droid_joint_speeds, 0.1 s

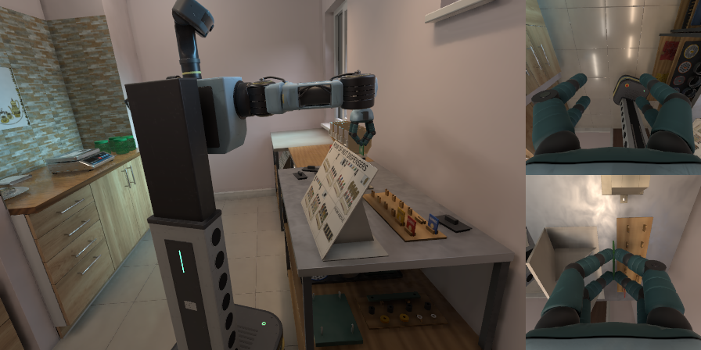R joints 95 94 -92 99 89 -93 74, 385 -518 253, 0 -2 -100, 35 -94 2, 0, tips 19 -6 131, 19 8 131, -19 7 131, -19 -7 131. L joints 89 54 -67 62 -102 110 -66, 541 447 339, -1 0 -100, 33 -94 -1, 69, tips 19 43 131, 19 -43 131, -19 -43 131, -19 42 131. Torso joints 751. Base. Camera -764 -547 494, 88 36 -30, 35 -93 -9

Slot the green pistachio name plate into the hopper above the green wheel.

[0.06, -0.71, 0.18, -0.32, 0.02, -0.23, 0.39, 1.00, 0.000, 0.000, 0.000, 0.000, 0.000, 0.000, 0.000, 0.000, 0.000, 0.000, 0.000, 0.000, 0.00, 0.00, 0.00, 0.00, 0.00, 0.00, 0.00, 0.38, 0.000, 0.000, 0.000, 0.000, 0.000, 0.000, 0.000, 0.000, 0.000, 0.000, 0.000, 0.000, 0.000, 0.000, 0.000, 0.00]
